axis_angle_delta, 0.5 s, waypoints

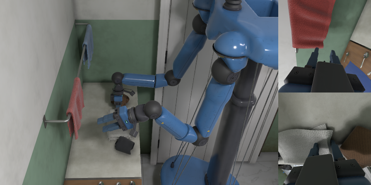R 528 -185 797, 0 17 -99, -1 -99 -17, 43. L 577 285 1135, 93 0 -37, -37 0 -93, 40. Base. Camera 475 1187 2014, -4 -79 -62, -100 4 2

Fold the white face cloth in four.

right position: 0.0 0.8 -0.1; rotation: 1.00 0.02 -0.01 3.1; gripper: 3.3
left position: 0.1 0.0 0.0
base: 0.0 0.0 0.0
